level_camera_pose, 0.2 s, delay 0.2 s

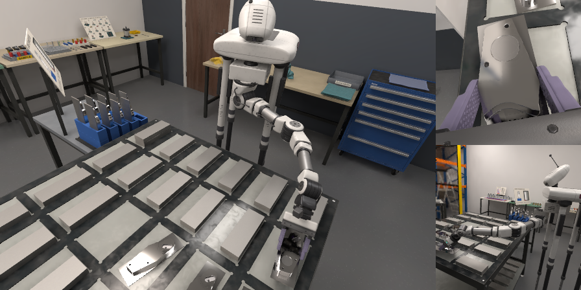R 299 759 462, -30 71 -64, -90 1 43, 68. Base. Camera 820, 4 58 81, 100 -6 0
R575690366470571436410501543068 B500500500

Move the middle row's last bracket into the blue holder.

R566687377465570438417507555058
